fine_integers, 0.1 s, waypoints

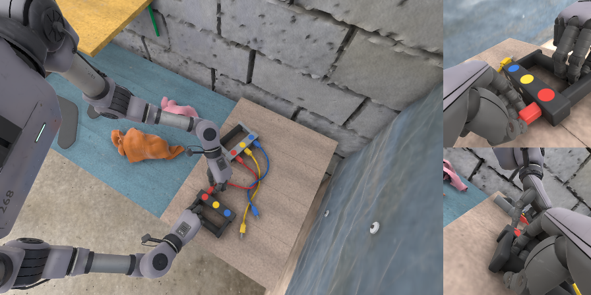R 302 26 22, 19 38 -90, 40 81 43, 21, tips 15 28 123, 22 64 125, 5 64 124, -12 43 56, -28 40 51. L 355 135 25, -18 -32 -93, -74 67 -9, 6, tips 12 -35 124, 22 -61 126, 5 -53 123, -12 -43 56, -28 -40 51. Base. Camera 433 -95 917, -7 40 -91, 99 14 -2
30164,2551,2171,6685,28954,6471,2132,1509,2793,12309,2202,6444,12510,500,6406,12423,-1179,4320,5631,-2777,4031,5132,35502,13515,2535,11201,-25993,3250,633,1200,-3545,12396,2165,-6071,12583,500,-5285,12318,-1176,-4268,5581,-2776,-4021,5072,0,0,0

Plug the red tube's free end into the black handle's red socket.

29880,2496,1093,6741,28963,6502,629,1851,6070,11046,2019,4648,11887,500,4792,11791,-1167,4229,5707,-2754,3941,5216,35645,13697,2430,10731,-26226,3047,0,1910,-6868,10789,1974,-4175,11796,500,-4100,11662,-1161,-4245,5626,-2733,-3950,5243,0,-4,-1
